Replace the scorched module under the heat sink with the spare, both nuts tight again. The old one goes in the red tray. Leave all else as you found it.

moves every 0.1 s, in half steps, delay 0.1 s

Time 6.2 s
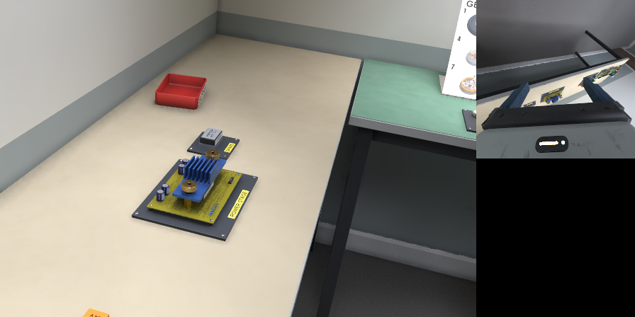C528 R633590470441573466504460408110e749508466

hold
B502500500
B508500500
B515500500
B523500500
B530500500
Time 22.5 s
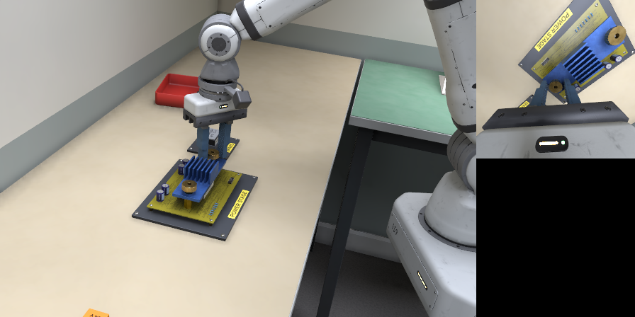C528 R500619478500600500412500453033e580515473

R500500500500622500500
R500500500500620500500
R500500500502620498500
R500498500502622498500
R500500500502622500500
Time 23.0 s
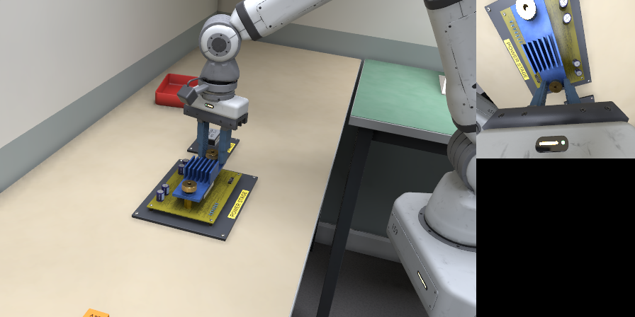C528 R499619478500600500419500559033e580515473

R500500500500622500500
R500500500500622500500
R500500500502622500500
R500498500502620500500
R500498500500620500500
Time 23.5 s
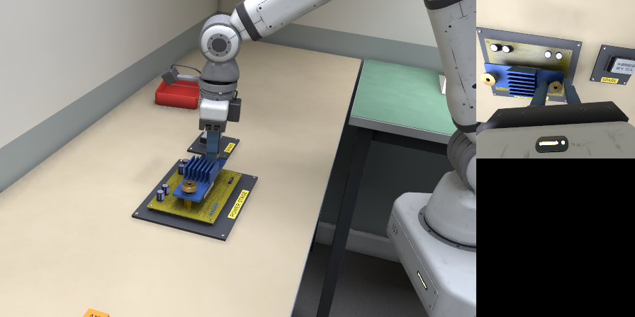C528 R499619478500600500519500598033e580515473

R500500500500622500500
R500500500500622500500
R500500500500622498500
R500500500500622498500
R500500500502622500500
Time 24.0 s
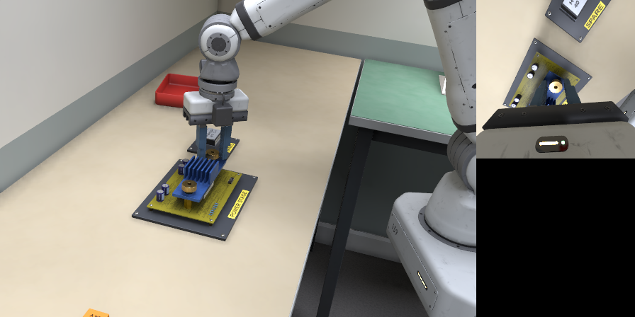C528 R499619478500600500597500525033e580515473

R502500500502622500500
R502500500502594500467
R500500500500546500500
R500498500500512500500
hold
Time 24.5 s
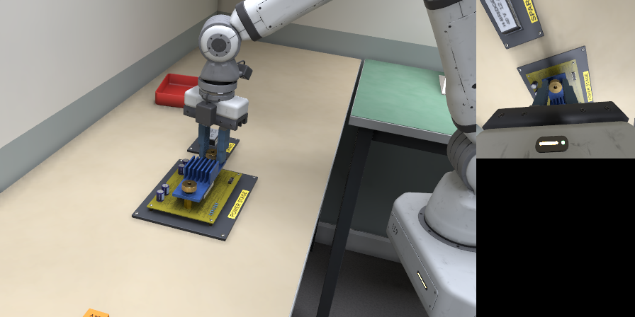C528 R499619478500600500587500451025e580515473

hold
hold
R500498500500472500500
R500498500500426500500
R500498500498392500500
R500498500498380500500
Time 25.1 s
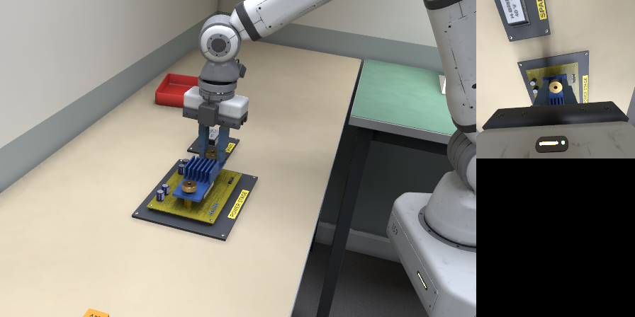C528 R499619478500600500597500474024e580515473

R500498500498378500500
R500498500498378500500
R500498500498378500500
R500498500498378500500
R500498500498378500500
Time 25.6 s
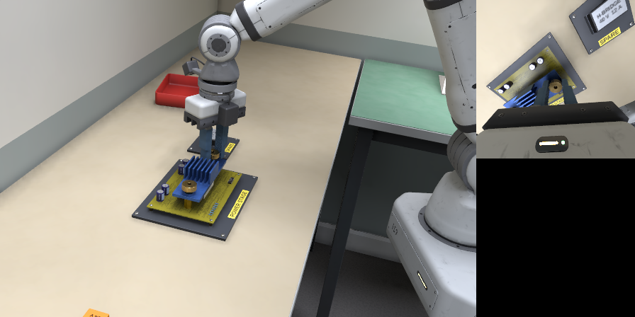C528 R499619478500600500566499576024e580515473

R500498500498380500500
R500498500496380500500
R500498500496378500500
R500498500498378500500
R500498500498378500500
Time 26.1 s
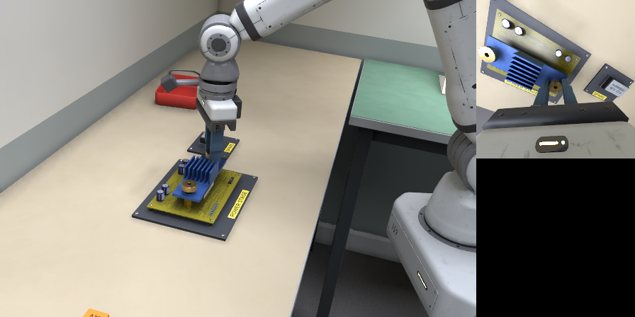C528 R499619478500600500460500592024e580515473

R500498500496378500500
R500498500496378500500
R500498500498378500500
R500498500498378500500
R500498500498378500500
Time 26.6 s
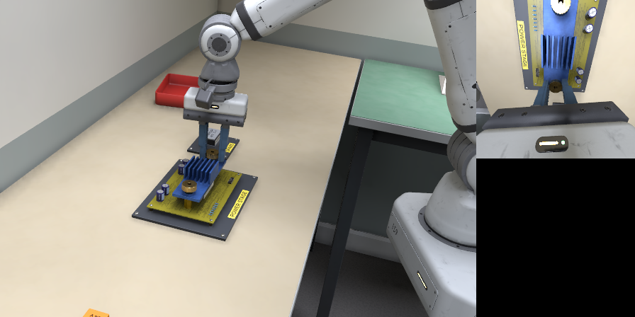C528 R499619478500600500400500504024e580515473

R500498500498380500500
R500498500498378500500
R500498500498378500500
R500498500498406500500
R500498500498454500500
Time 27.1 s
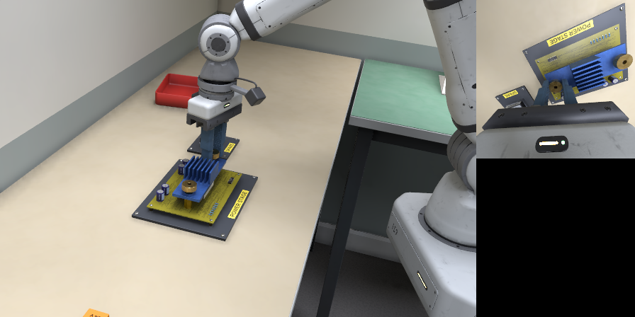C528 R499619478500600500454500411024e580515473

hold
hold
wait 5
R502496500498498500510
R502496500498498500508
hold
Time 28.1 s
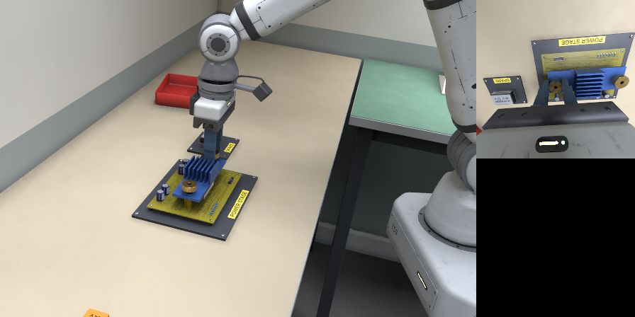C528 R499619478501600500473500404024e580515473

hold
R500500500
hold
R500500500500528500500
R500500500502576500500
